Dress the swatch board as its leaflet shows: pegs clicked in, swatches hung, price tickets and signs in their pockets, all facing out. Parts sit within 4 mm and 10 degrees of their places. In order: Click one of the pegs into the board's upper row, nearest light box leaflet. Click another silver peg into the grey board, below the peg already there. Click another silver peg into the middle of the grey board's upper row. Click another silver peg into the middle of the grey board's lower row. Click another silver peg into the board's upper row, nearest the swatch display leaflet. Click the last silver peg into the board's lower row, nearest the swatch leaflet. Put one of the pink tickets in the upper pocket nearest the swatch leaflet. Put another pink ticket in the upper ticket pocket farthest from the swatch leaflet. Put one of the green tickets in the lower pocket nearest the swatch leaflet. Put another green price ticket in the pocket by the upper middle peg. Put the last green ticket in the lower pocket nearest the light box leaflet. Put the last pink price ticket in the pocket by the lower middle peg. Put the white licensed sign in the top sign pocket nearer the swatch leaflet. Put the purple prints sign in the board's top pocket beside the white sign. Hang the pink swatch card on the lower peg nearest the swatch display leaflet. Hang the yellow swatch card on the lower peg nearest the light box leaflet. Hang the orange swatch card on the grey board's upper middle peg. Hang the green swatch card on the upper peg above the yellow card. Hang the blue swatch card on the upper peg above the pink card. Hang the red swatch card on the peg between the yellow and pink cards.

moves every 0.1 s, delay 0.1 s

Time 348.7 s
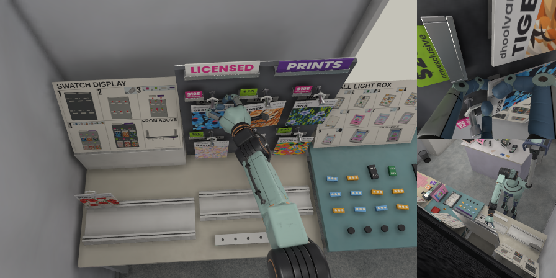C566 R512741394474536590453576456012t500503637i517510608m483510607e540681260

R505493499511501493500t500505495
R508491499514502491500t500506494
R509491498514502491500
R509492497513502492500t500501499
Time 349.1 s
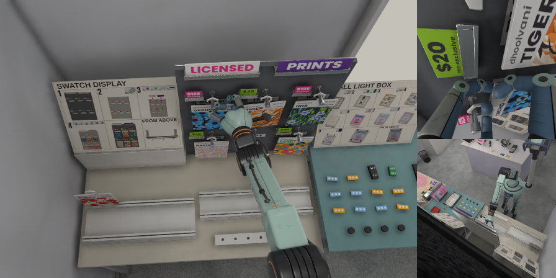C566 R515737393479522595463588472016t500509631i517509608m483510607e540680259

R507493495511502494500t500500501
R504495492506501497500
R502498487
R501499481
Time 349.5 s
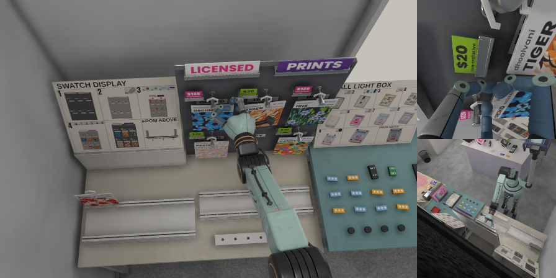C566 R517734390482513597467593481016t500509632i517509608m483510607e541678257

R500500474
R497501464498499500500
R492503457494497500500
R482506456490494502500
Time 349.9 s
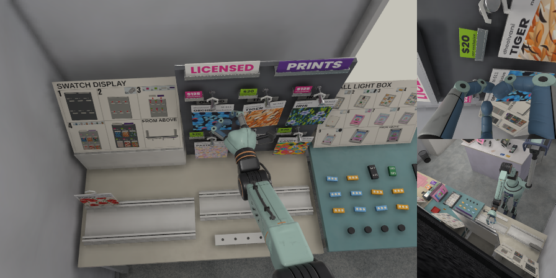C566 R515735375480517597467592477016t500509632i517509608m483510607e541670247

R472511460487491504500
R464514469486490505500
R459515476484490505500
R455517480483490503500
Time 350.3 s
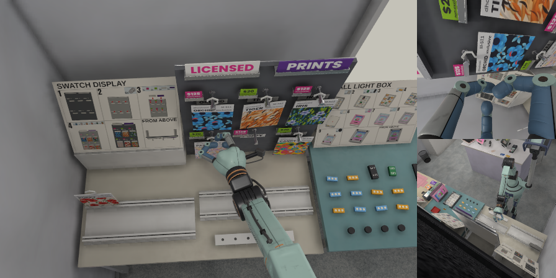C566 R500741360466534588466583455016t500509632i517509608m483510607e540666239

R453517482483491501500
R452517484484494500500
R451519486486495498500
R450520488488496497500
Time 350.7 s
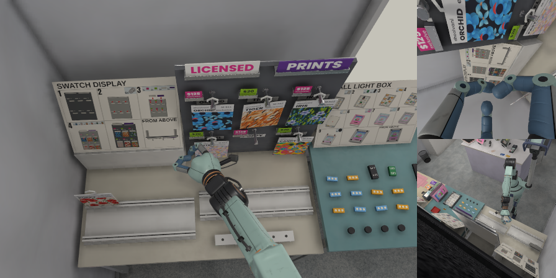C566 R479749352458552574472570434016t500509632i517509608m483510607e534667240

R449520488490498496500
R451520488492500495500
R452520489494501494500
R452521490497502494500
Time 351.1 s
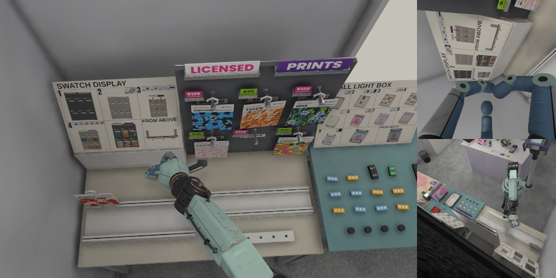C566 R458758348462565566477562425016t500509632i517509608m483510607e523673245

R451522490500504495500
R451522491503505496500
R451523492505505496500
R451526492507505497500
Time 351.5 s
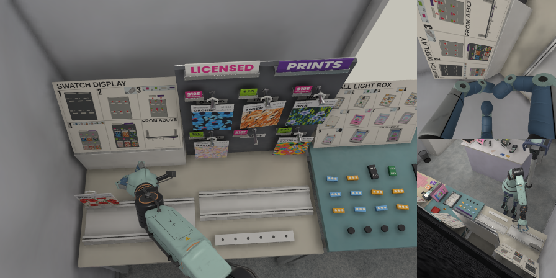C566 R436768344471565570477566429016t500509632i517509608m483510607e507683247

R454527492509506499500
R454530492511506501500
R456532492512505502500
R460537493512504504500
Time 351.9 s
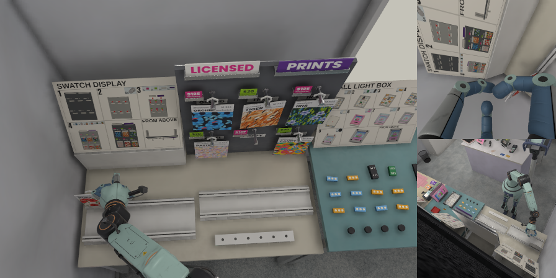C566 R416781341478554581471576442016t500509632i517509608m483510607e489699248

R466541494511503505500
R474543496509501503500
R483542497505500502500
R493533499502500501500
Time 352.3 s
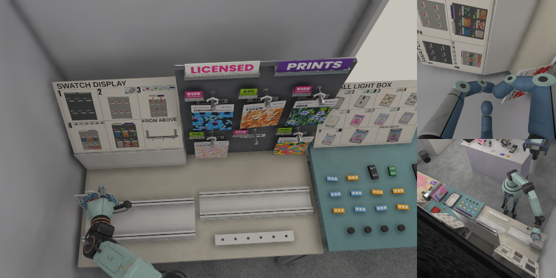C566 R403798339478543588466581452016t500509632i517509608m483510607e477719248

R499524500
R500512500
hold
R501501500
